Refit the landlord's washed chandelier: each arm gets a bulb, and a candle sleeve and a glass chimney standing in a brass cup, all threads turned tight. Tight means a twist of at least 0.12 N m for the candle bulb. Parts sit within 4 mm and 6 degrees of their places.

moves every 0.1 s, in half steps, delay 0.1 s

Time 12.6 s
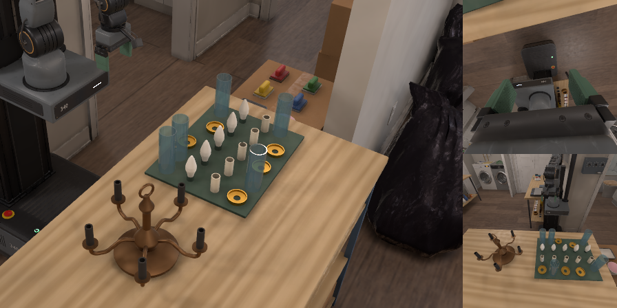C540 R434742632500600500449500414094e371683687

hold
R500496500
R500484500e500484500
R500470500e500466500
R500458500e500458500
R500448500e500458500
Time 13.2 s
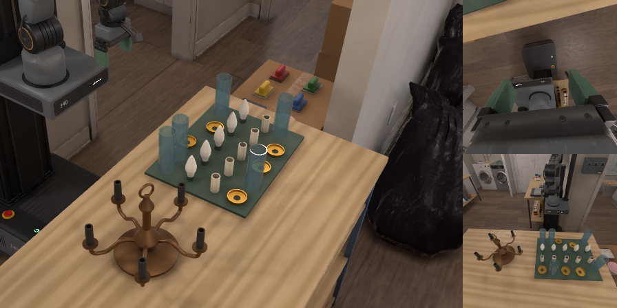C540 R434735632500600500449500414094e371677687

R500450500e500458500
R500456500e500458500
R500460500e500460500
R500460500e500460500
R500460500e500460500
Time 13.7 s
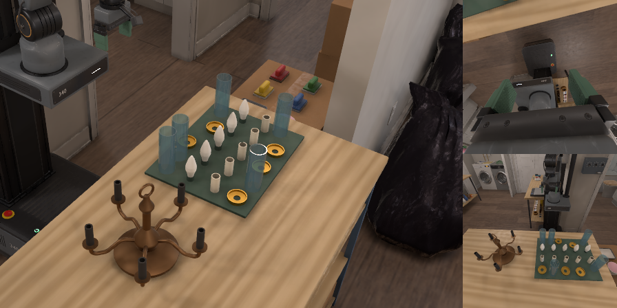C540 R434724632500600500449500414094e371668687

R500460500e500460500
R500462500e500460500
R500468500e501460498
R500482500e501468498
hold
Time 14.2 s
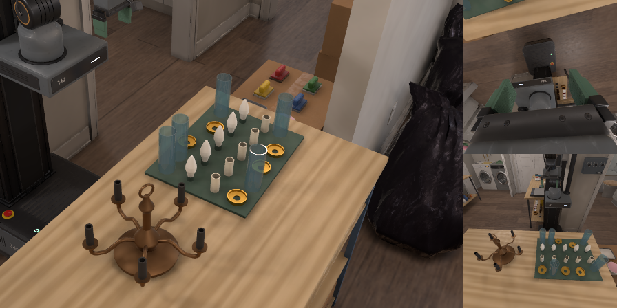C540 R434714632500600500449500414094e371656687

hold
hold
hold
hold
B501500497
B506500486
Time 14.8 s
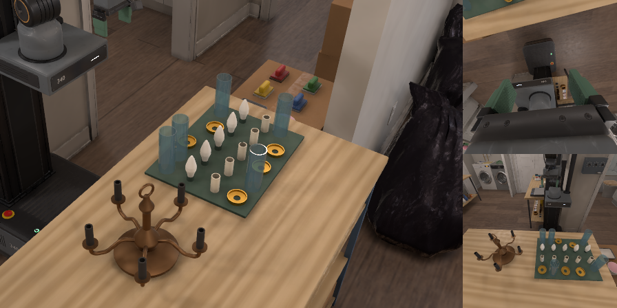C540 R434714632500600500449500414094e371655687

B512500469
R501500496 B518499453
B522499442
R500500497 B525499436
B526498434
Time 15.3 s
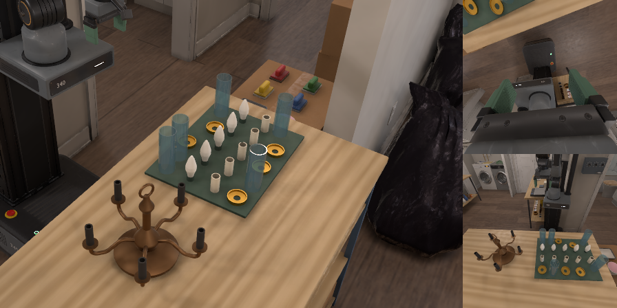C540 R430713614500600500436500423094e377655678

B526498434
B523499442
B519499454
B514499466
B508500481
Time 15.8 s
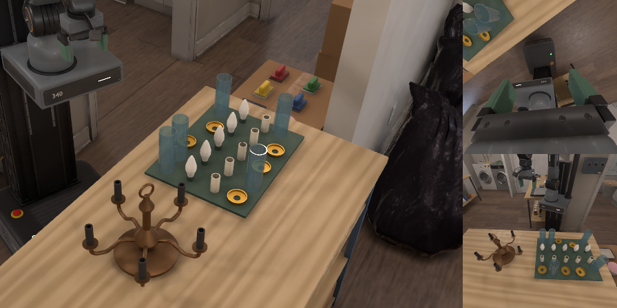C540 R419714592500600500421500439094e381655666

B504500499
R502498504 B506500517
R502500501 B512500533
R504502498 B518501547
B522501559
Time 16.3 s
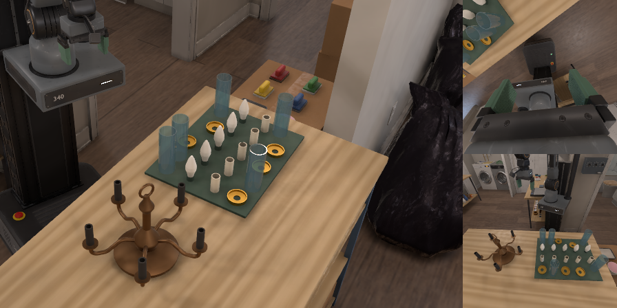C540 R426714591500600500424500436094e386655663

B525501565
B527502568
B527502567
R502500501 B524501560
B520501549
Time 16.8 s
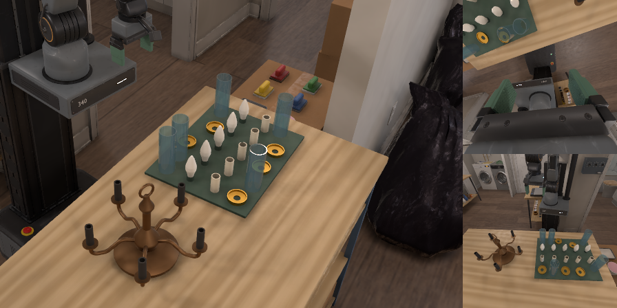C540 R456714597500600500440500420094e399655659

R497498500 B515501538
B509500522
hold
R496500499
hold
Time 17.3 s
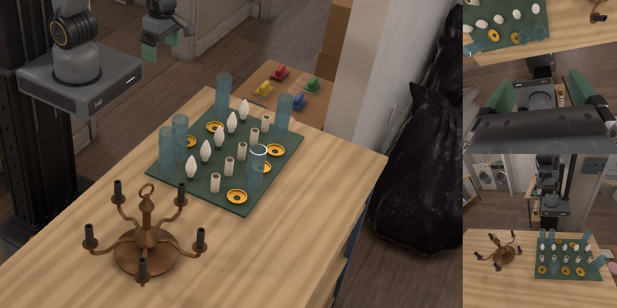C540 R470713603499600500450500413094e406655657

R501500498
hold
hold
hold
B503500500
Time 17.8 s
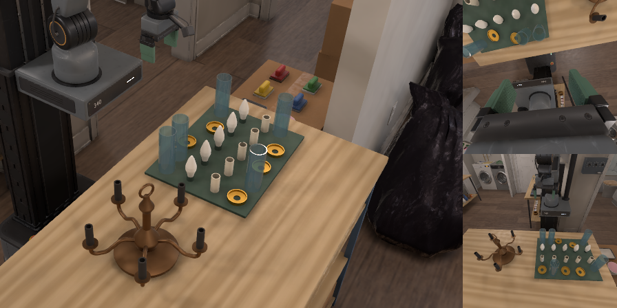C540 R469714602500600500450500413094e406655657

B512500500
B521500500
B522500501
B512500501
hold
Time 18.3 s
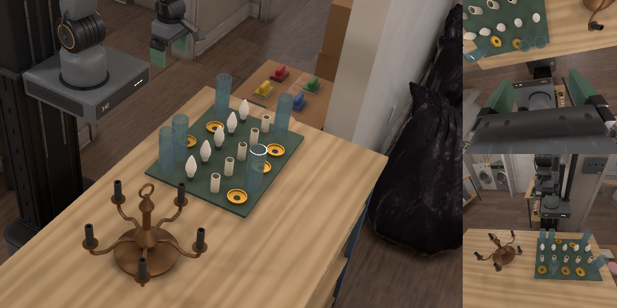C540 R477714598499600500450500413094e413655653

hold
hold
hold
hold
hold
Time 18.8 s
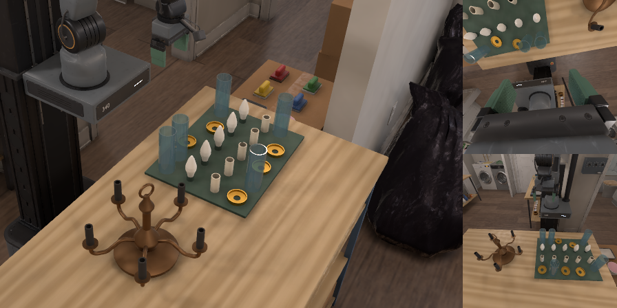C540 R476713598500600500450500413094e413655653

hold
R500484497500502500500
R495468493500508500500
R490474484500518500500
R487490473500530500500
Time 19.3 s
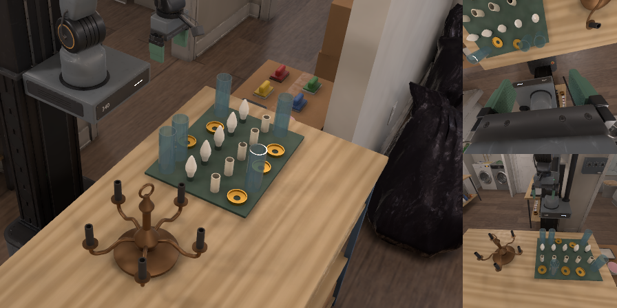C540 R475709596500600500444500417094e413655653

R484504467500534500500
R482514466500534500500
R481520467500536500500
R484522467500536500500
R484524467500534500500
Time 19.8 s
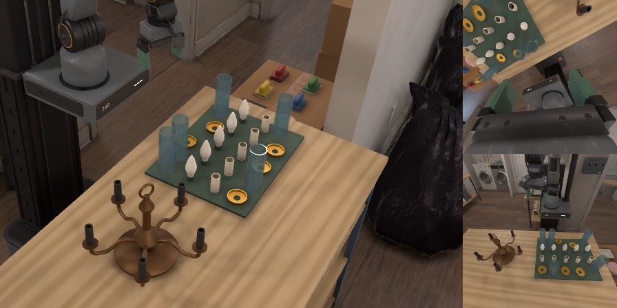C540 R471712588500600500421500438094e414655651

R482526469500534500500
R481526467500534500500
R482528466499534502500
R482530466499534502500
R484530467500534500500
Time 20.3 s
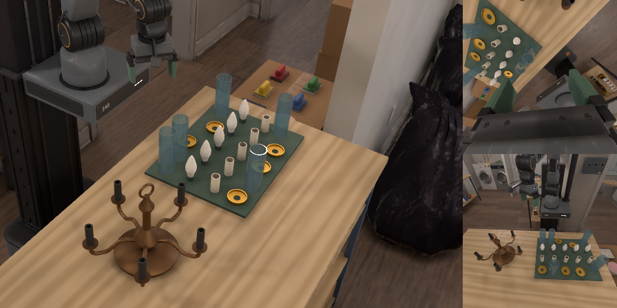C540 R466720579500600500405500467094e416656646

R482530466498534499500
R482532466500534500500
R482532466500536500500
R482532466500536500500
R482534466500534500500
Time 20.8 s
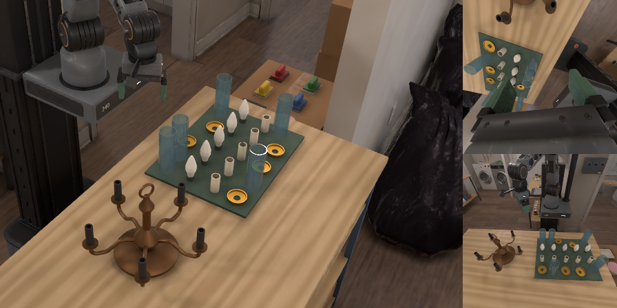C540 R461728570500600501400500501094e418657640

R482534466497534500500
R481536464497534500500
R481538464500534500500
R481540464500534500500
R482542466500534500500
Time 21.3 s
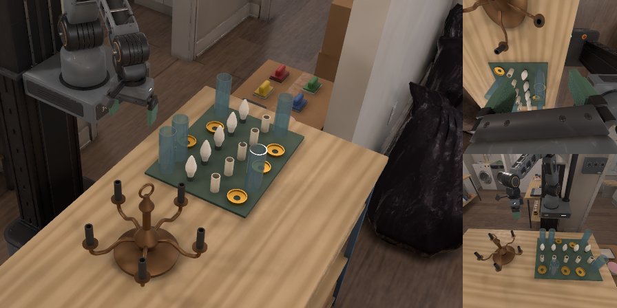C540 R455739560500600500406500534094e420660632

R482542466500534500500
R482546463500534500500
R481550462499534502500
R481556464499534502500
R481562464498534499500
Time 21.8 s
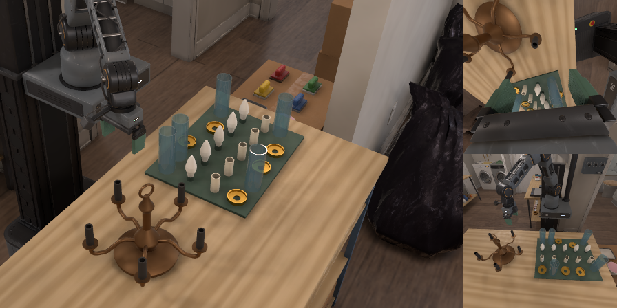C540 R450754549499600501425499566094e422667619

R482570466498532499500
R487570475500524500500
R493562486500514500500
R497548495
R498536499
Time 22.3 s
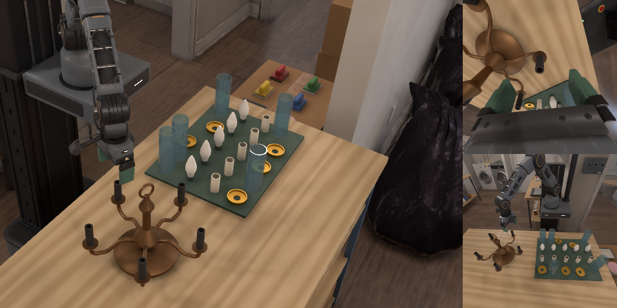C540 R446771543500600501439499579094e424674610

R498518499
R500504500
hold
R500500500
R500500500500502500500
hold
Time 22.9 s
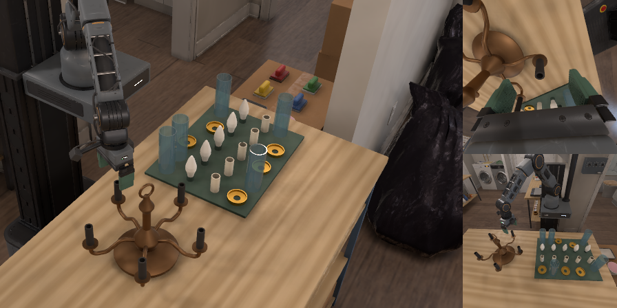C540 R446774543500600500439500579094e424675609

hold
R503520503500500500460
R506542505500500500460
R505560504500500500460
R502568501
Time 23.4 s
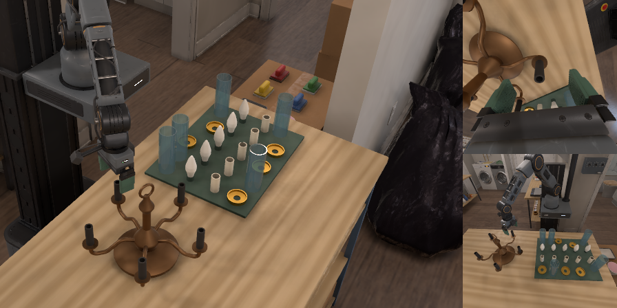C540 R447778543500600500439500579094e425677607

R500558500
R500538500500500500460
R500518500
hold
hold
